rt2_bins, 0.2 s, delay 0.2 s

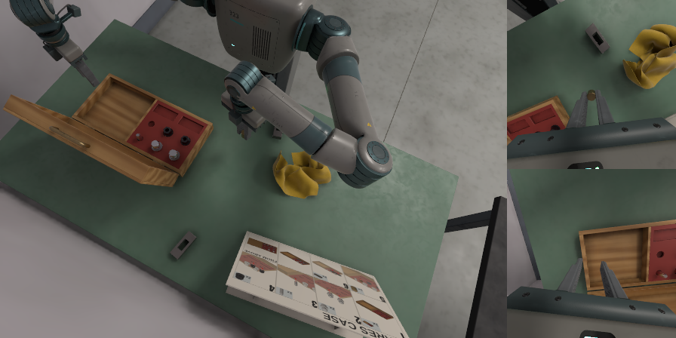R 482 -419 127, -1 0 -100, 26 97 0, 44. L 416 128 118, -1 1 -100, 26 96 1, 20. Base. Camera 773 308 900, -32 -12 -94, -46 89 4

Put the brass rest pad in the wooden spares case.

0 128 128 128 128 128 128 167 140 86 128 128 128 128 255 128 128 128
